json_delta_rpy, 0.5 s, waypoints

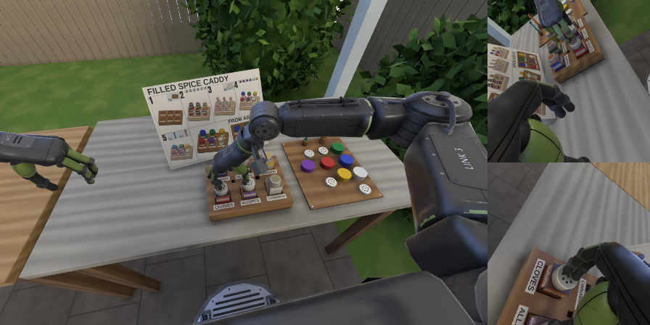R 400 -36 118, -3 -13 -99, 17 98 -13, 59, tips 15 10 124, 24 84 125, 6 84 125, -10 40 66, -21 39 59. L 411 333 211, -1 0 -100, -17 99 0, 61, tips 15 -9 125, 24 -85 126, 6 -85 125, -10 -40 66, -21 -39 60. Base. Head -11 50. Camera 98 -13 569, 63 -12 -77, -19 -98 0

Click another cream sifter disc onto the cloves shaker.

{"right": {"position": {"x": -0.8, "y": -1.6, "z": -25.7}, "rotation": {"roll": -0.4, "pitch": 0.1, "yaw": 0.0}, "thumb": {"thumb_x": 0.1, "thumb_y": 0.3, "thumb_z": 0.0}, "index": {"index_x": 0.0, "index_y": 0.4, "index_z": 0.0}, "middle": {"middle_x": 0.0, "middle_y": 0.4, "middle_z": 0.4}, "ring": {"ring_x": -0.5, "ring_y": 0.0, "ring_z": 0.9}, "little": {"little_x": 0.0, "little_y": -0.2, "little_z": -0.4}}, "left": {"position": {"x": -0.9, "y": 0.2, "z": 0.3}, "grip": 0.64, "thumb": {"thumb_x": 0.0, "thumb_y": 0.4, "thumb_z": 0.0}, "index": {"index_x": 0.0, "index_y": -0.1, "index_z": 0.0}, "middle": {"middle_x": 0.0, "middle_y": -0.9, "middle_z": -0.1}, "ring": {"ring_x": 0.0, "ring_y": -0.1, "ring_z": -0.5}, "little": {"little_x": 0.2, "little_y": 0.1, "little_z": 0.0}}, "head": {"pan": 0.2, "tilt": 0.0}}
